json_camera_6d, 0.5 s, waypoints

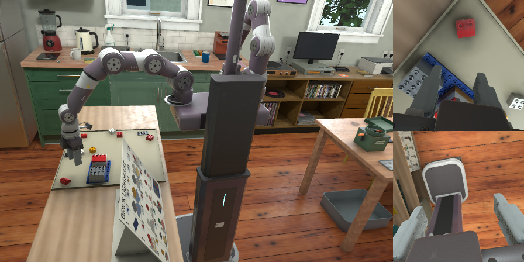R 190 -270 1640, -8 87 49, 96 -7 28, 94. L -532 124 1229, -9 86 50, -72 -40 57, 47. Base. Camera 866, 8 -86 -50
{"right": {"position": [0.190, -0.270, 1.640], "rotation": [-0.281, -0.496, 0.821, 0.956, -0.071, 0.284], "gripper": 0.094}, "left": {"position": [-0.532, 0.124, 1.229], "rotation": [-0.693, 0.304, -0.654, -0.716, -0.401, 0.572], "gripper": 0.047}, "base": [0.000, 0.000, 0.000]}

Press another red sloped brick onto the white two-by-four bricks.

{"right": {"position": [0.190, -0.270, 1.640], "rotation": [-0.281, -0.495, 0.822, 0.956, -0.071, 0.284], "gripper": 0.094}, "left": {"position": [-0.571, 0.172, 1.215], "rotation": [-0.449, 0.407, -0.795, -0.889, -0.292, 0.352], "gripper": 0.047}, "base": [0.000, 0.000, 0.000]}
